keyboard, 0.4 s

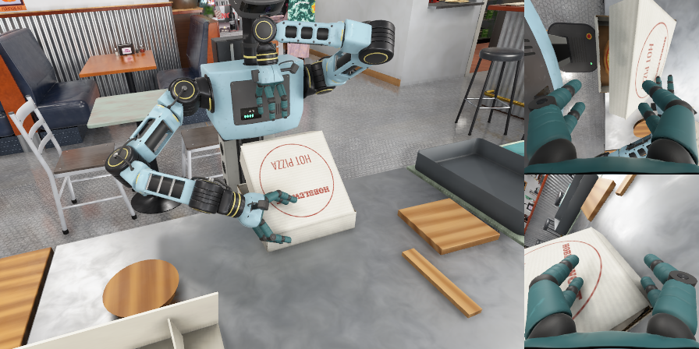R 34 535 696, 83 51 22, -20 65 -73, 87, tips 18 -52 131, 19 51 131, -19 52 131, -19 -51 131. L 13 333 950, 5 99 -12, 33 -13 -93, 81, tips 19 49 131, 19 -48 131, -19 -48 131, -19 49 131. Base. Camera 622, -2 50 87, 100 5 0

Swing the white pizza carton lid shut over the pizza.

R> a2 f3 w6 k7 l3 ring 0 0 1 L> a2 f62 s9 k2 l1 x1
